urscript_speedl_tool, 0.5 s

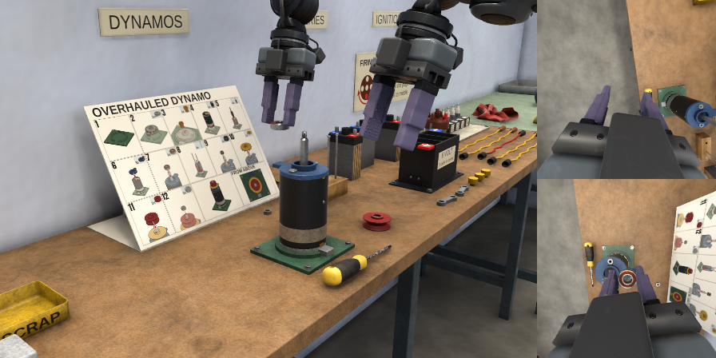R 17 173 918, -14 96 -24, -85 0 52, 33. L 155 146 655, -30 94 -18, -50 0 86, 56. Base. Camera 427, 0 30 95, 100 1 0

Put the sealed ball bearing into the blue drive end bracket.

speedl(in_tool([-0.002, -0.078, -0.040, -0.26, -0.01, 0.91]), a=5) # right
rq_move(255) # right
speedl(in_tool([0.000, 0.000, 0.000, 0.00, 0.00, 0.00]), a=5) # left
rq_move(103) # left
set_base([0.000, 0.000, 0.000])
